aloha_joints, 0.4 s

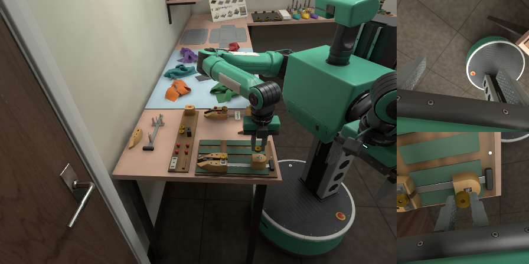R joints 103 5 -85 99 -76 94 -148, 447 108 926, -1 0 -100, -89 46 1, 22. L joints 149 73 -114 117 120 -112 46, 398 400 1058, 0 0 -100, 0 -100 0, 110. Torso joints 454. Base. Camera 828 599 1492, -25 -74 -63, -93 37 -7
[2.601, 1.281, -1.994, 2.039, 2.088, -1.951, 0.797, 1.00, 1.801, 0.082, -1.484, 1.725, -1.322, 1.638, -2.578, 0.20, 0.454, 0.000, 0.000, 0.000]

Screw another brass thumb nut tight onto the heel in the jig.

[2.601, 1.281, -1.994, 2.039, 2.088, -1.950, 0.797, 1.00, 1.790, 0.072, -1.486, 1.729, -1.332, 1.630, -2.616, 0.00, 0.454, 0.000, 0.000, 0.000]
